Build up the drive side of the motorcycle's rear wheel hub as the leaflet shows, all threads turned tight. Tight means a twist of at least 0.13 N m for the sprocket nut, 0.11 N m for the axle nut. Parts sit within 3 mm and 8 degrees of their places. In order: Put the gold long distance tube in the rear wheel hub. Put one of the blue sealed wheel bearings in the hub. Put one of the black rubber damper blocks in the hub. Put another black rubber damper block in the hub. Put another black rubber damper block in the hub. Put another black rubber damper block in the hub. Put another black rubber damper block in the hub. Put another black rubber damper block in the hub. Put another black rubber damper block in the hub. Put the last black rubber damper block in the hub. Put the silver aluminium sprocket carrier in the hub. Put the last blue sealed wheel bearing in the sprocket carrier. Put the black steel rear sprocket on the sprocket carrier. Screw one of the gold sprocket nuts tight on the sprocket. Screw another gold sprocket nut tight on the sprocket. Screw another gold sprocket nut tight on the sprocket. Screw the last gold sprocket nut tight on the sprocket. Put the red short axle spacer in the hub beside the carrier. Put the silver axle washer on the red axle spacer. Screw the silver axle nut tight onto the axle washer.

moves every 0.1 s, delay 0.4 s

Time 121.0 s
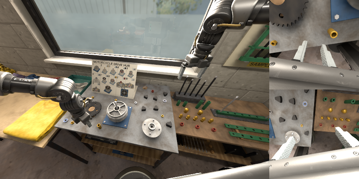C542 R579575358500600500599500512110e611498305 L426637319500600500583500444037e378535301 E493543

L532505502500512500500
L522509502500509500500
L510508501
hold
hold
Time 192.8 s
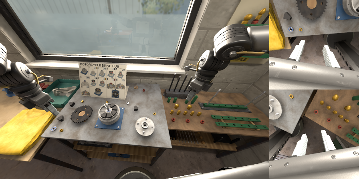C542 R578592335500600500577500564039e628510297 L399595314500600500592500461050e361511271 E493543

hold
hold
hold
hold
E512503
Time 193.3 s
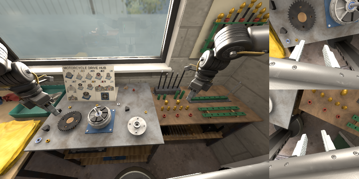C542 R578592335500600500577500564039e626510300 L399595313500600500592500461050e360511268 E493543

E539508
E572515
E596520
E600521
E582517
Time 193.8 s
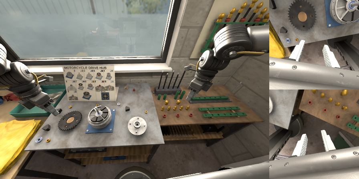C543 R580592333500600500578500562039e628510297 L401595315500600500591500459050e361511271 E494543

hold
hold
hold
hold
hold
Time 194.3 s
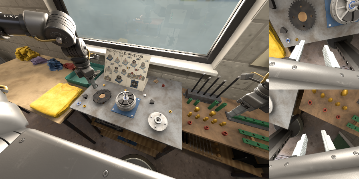C548 R617590290500600500597500523039e644508237 L447593351500600500565500424050e392509328 E519548

hold
hold
L497501507500501500500
L493505516500503500500
L488514528500508500500
L484524537500513500500
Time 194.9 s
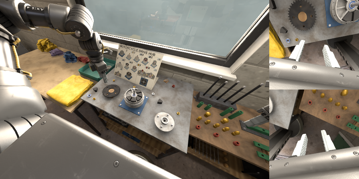C548 R619590284500600500598500518039e644508230 L453593354500600500561500421050e397509333 E522549

L483531542500517500500
L482534544501519500500
L482535544501520500500
L482535544501521500500
L482534543501521500500e513524515
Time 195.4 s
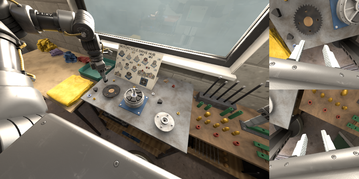C548 R619590284500600500598500518039e644508230 L447601367500600499548499412050e397515337 E522549

L482535544501522500500e514529516
L482535544501521500500e516534517
L482535544501520500500e521534517
L483535542501519500500e526536517
L485534539501517501500e530536516
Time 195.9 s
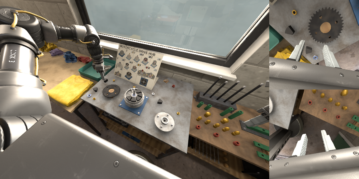C548 R619590284500600500598500518039e644508230 L439617389500600499515499401050e403526344 E522549

L489530529501513500500e527532512
L493524519501509500500e520525508
L496514510
L499505504
L500500501501500500500
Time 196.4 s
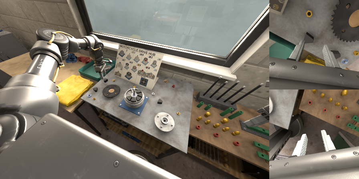C548 R619590284500600500598500518039e644508230 L431634408500600499485499401050e416543352 E522549

hold
hold
L501503498
L501507497
L501513497
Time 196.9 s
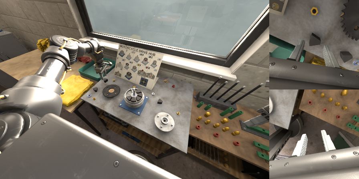C548 R619590285500600500598500518039e644508230 L430638410500600500481500402050e419547353 E522549

L500517499
L500515500
L500511500e501511500
L501505500e501508500
L500503500
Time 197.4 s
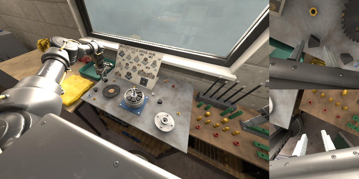C548 R619590285500600500598500518039e644508230 L430642410500600500481500402050e418550353 E522549

hold
hold
hold
L500499500500500500460
L500499499500500500460
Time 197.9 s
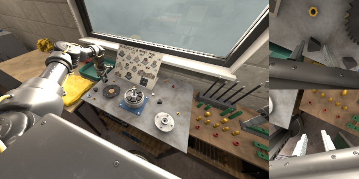C548 R619591284500600500598500518039e645508230 L430646410500600500481500402050e419553353 E522549

L500500499500500500460
L500500500500500500460
L499500500500500500466
hold
hold
L500500500
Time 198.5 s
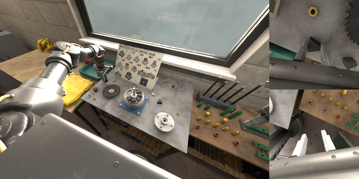C548 R619591284500600500598500518039e645508230 L430646410500600500481500402032e419553353 E522549

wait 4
L501497499
L503494498
L512489492
L522486485
L533482477500499500500
L539480473
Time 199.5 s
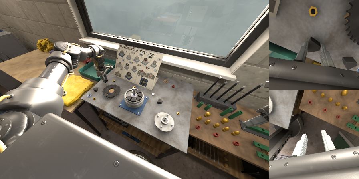C548 R619591284500600500598500518039e644508230 L431645409500600500481500402032e418552353 E522549

L544480470500498500500
L545480469499498500500e504482500
L547481468499497500500e509479501
L547480468e514480502
L548481467499498499500e520480503
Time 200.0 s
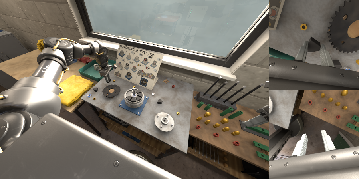C548 R619591284500600500598500518039e645508230 L444638400500600501482501402032e414546351 E522549

L547481468499498500500e523481503
L548481467500497500500e527482503
L547482468e531480502
L546482468499498499500e533480501
L546483468499498499500e533483500
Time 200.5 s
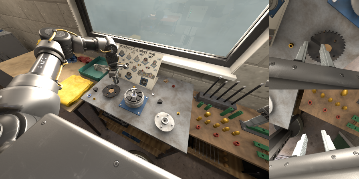C548 R619590285500600500598500518039e644508230 L467628384500600500486500401032e421536352 E522549

L543485470
L539489473500498500500
L529493480e526490498
L520497486e521488497
L510500494e510492498
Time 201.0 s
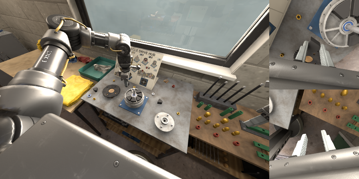C548 R619590284500600500598500518039e644508230 L492618367500600500490500400032e436528353 E522549

L504502497e506497499
Le501501500
hold
hold
hold
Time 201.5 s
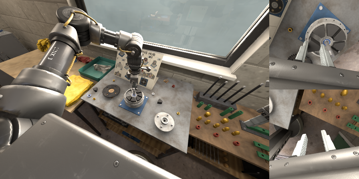C548 R619590285500600500598500518039e644508230 L501617361500600500492500400032e445524352 E522549

L499504500
L499509500
L499512500
L499513500
L499512500
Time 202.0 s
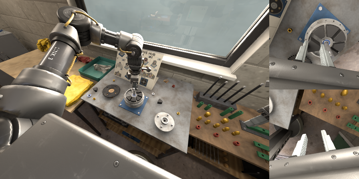C548 R619590285500600500598500518039e644508230 L501617361500600500492500400032e445525352 E522549

L499510500
L499509500
L499508500
L499506500
L500504500
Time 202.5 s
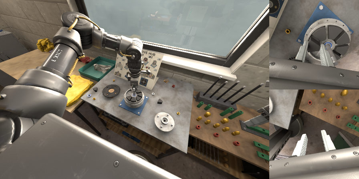C548 R619590284500600500598500518039e644508230 L501623361500600500492500400032e445529353 E522549

hold
L500501500500500500510
L500501500500500500507
hold
hold
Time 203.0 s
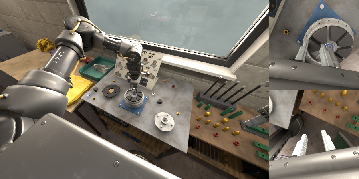C548 R619590284500600500598500518039e644508230 L500626361500600500492500400032e446531354 E522549

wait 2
L500490501
L498481503
L485479507500498500500
L469486509500497500511e470488497
L454496511500494500500
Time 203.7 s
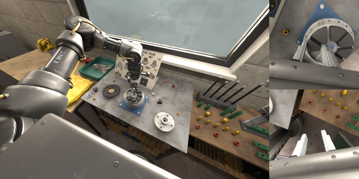C548 R619590284500600500598500518039e644508230 L500626361500600500492500400039e446530354 E522549

L447504512500493500500
L444510512500491500500
L445511511500491500500
L446511511500490500500e456508491
L446511511500490500500e458508489
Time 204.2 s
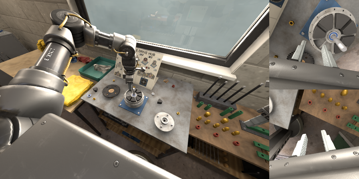C548 R619590285500600500598500518039e644508230 L488620365500600500497500400050e430527352 E522549

L446511512500489500500e458508487
L446511511500490500500e461509486
L445511512500490501500
L445511511500490501500
L446511511500490500500
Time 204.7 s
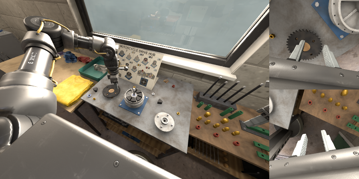C548 R619590284500600500598500518039e644508230 L461626371500600500513500401050e408532348 E522549

L446512511500490500500
L448513511500491500500
L451513510501492501500
L462514508501494501500
L475514505
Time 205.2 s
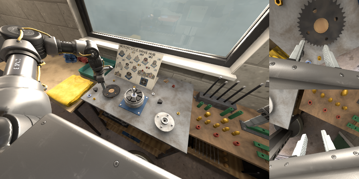C548 R619590284500600500598500518039e644508230 L431632377500600500532500405050e390537340 E522549

L488509503500498500500
hold
hold
hold
hold
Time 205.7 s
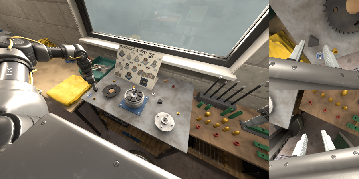C548 R620590284500600500598500518039e645508230 L415638381500600500540500408050e384542336 E522549

hold
L501503498
L502507496
L501513497e500512501
L500516499e500516501
L499516500
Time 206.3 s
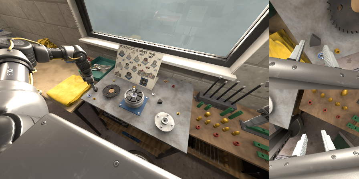C548 R619590284500600500598500518039e644508230 L415638381500600500541500409050e384542335 E522549

L500511500
L500505500
hold
hold
L500500500
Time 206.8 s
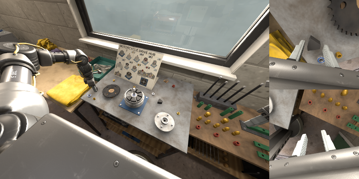C548 R619590284500600500598500518039e645508230 L415645380500600500541500409050e384547336 E522549

L500500500500500500460
L500500500500500500460
L500500500500500500460
L500500500500500500461
hold
hold
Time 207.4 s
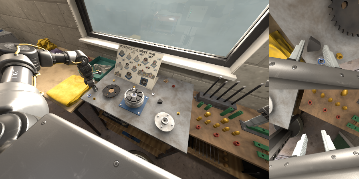C548 R619590284500600500598500518039e644508230 L415645380500600500541500409039e384547336 E522549

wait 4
L501495500
L502490499
L509483498500499500500
L517480495500498500500
L530477492500497500500
L538476489500496500500
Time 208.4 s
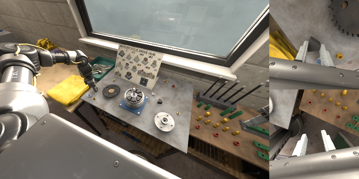C548 R619590284500600500598500518039e644508230 L415644380500600500541500409032e384547336 E522549

L546477488500495500500
L549480486499495500500
L553482485499494500500e529486517
L554483485499494500500e533479517
L554483485500494500500e536477516
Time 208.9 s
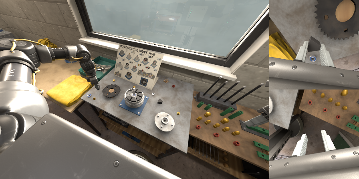C548 R619590284500600500598500518039e644508230 L427634376500600501545501411032e387542338 E522549

L553484485500494500500
L553484485500494500500
L554484485500494499500e544480512
L553485485500495499500e547479510
L552486485499495500500e546482508
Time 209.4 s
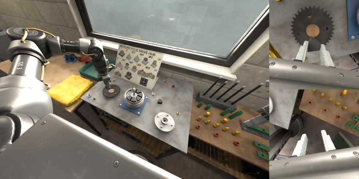C548 R619590284500600500598500518039e644508230 L453625369499600500554501416032e404534346 E522549

L550488486499495500500e544491507
L544491488500496500500e539494505
L533495491500497499500e529497503
L522498494
L510501497
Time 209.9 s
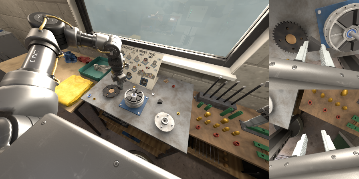C548 R619590284500600500598500518039e644508230 L480618362499600500562500421032e427526351 E522549

L503502499
L500502500
hold
hold
hold
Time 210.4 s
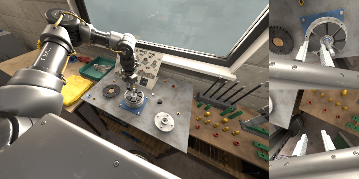C548 R619590284500600500598500518039e644508230 L492617358500600500564500423032e435526352 E522549

L499505500
L499510499
L499513499
L500512500
L500511501
L500511500
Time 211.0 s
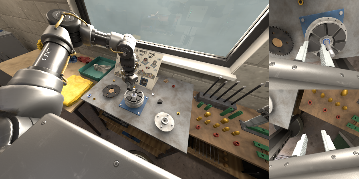C548 R619590285500600500598500518039e644508230 L492618358500600500564500423032e436527353 E522549

L500509500
L500507501
L500506501
L500505500
L500503499
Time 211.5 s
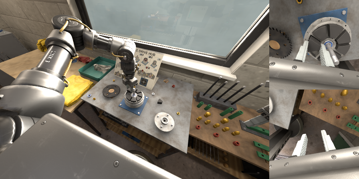C548 R619590284500600500598500518039e644508230 L492625358500600500564500423032e436531354 E522549

L500501499500499500510
L500500499500499500507
L500500500
hold
hold
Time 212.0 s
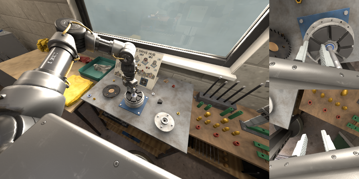C548 R619590284500600500598500518039e644508230 L492627358500600500565500424032e437533354 E522549

hold
hold
hold
hold
L499490501
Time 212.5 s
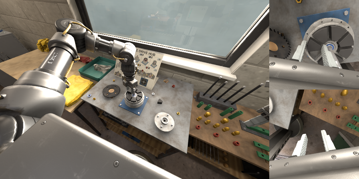C548 R619590284500600500598500518039e644508230 L492627358500600500565500424039e437533354 E522549

L500481504500502500500
L511478512500510500500
L524484520500520500511e526485497
L535493527500533500500
L540501530500541501500
L540505529500546500500
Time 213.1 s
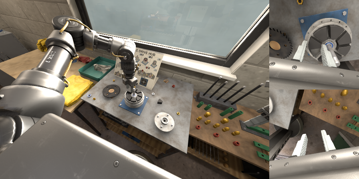C548 R620590285500600500598500518039e645508230 L493621360500600500561500421039e437529353 E522549

L539506526501547500500
L538507521501547499500e550500490
L539507514501547500500e548505489
L540508505501547500500e543510489
L539509496500547500500e539514489
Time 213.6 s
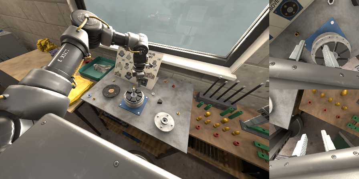C548 R619590284500600500598500518039e644508230 L513621375500600500491499400050e459527351 E522549

L536509486500547500500e533508488
L533507477500547500500
L528507470501546499500
L526506466500547499500e517499491
L524508463500547500500
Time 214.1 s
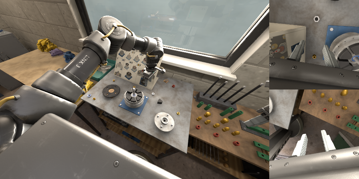C548 R619590284500600500598500518039e644508230 L530625375499600499427499431050e480531345 E522549

L524510462500547500500
L523515461500546500500e518505490
L521519465500542500500e517513492
L515523475500533500500e514520495
L508522487500523500500e510519497
